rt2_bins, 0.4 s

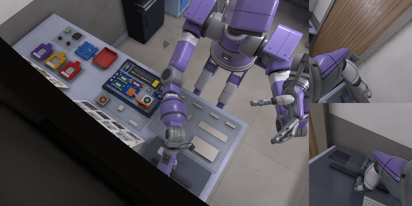R 698 83 42, 4 25 -97, 100 0 4, 14, tips 17 27 106, 17 68 107, 6 43 74, -10 40 66. L 486 247 502, 79 -56 -25, -56 -82 5, 96, tips 15 12 123, 21 -106 124, 4 -106 125, -13 -107 122. Base. Camera 848 133 1089, -35 -28 -90, -58 81 -3

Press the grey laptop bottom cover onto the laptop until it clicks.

0 127 128 117 126 128 128 217 128 128 128 128 128 128 128 128 128 128 128 128 128 128 128 128 128 128 0 128 128 128 128 128 128 128 128 128 128 128 128 128 128 128
